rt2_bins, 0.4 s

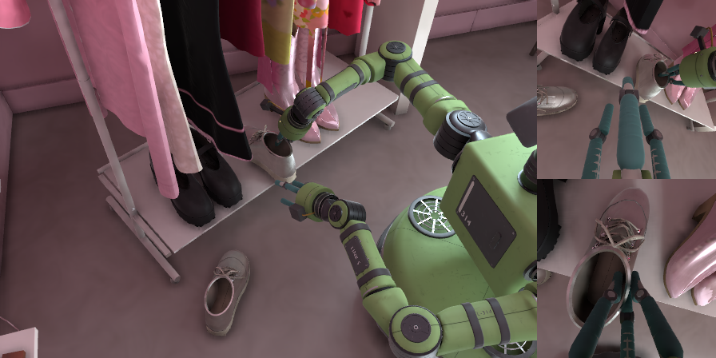R 405 -516 263, 19 -38 -91, -24 -91 33, 13. L 460 -292 324, 33 -82 -48, -32 -57 76, 48. Camera 713 442 1294, -17 -62 -77, -96 27 0

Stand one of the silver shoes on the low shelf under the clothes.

0 127 127 129 127 127 128 255 128 128 128 128 128 128 134
